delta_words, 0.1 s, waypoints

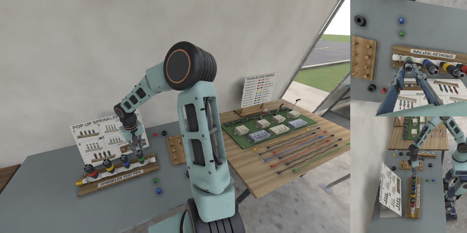R -214 565 412, 0 100 0, -74 0 -68, 26. Base. Camera 754, 0 62 78, 100 0 0

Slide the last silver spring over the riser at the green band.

R down 18 tipaway 0 close 5 B500500500
